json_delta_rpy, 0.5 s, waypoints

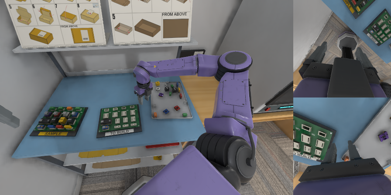R 479 -282 67, 1 1 -100, 13 -99 -1, 38. L 441 210 309, 0 0 -100, 0 -100 0, 94. Base. Head -35 48. Camera 115 -46 571, 55 -39 -74, -58 -82 0

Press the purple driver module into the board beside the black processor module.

{"right": {"position": {"x": 8.6, "y": -146.9, "z": -10.4}, "rotation": {"roll": -0.7, "pitch": 0.1, "yaw": 23.6}}, "left": {"position": {"x": 0.1, "y": 0.0, "z": 0.0}}}
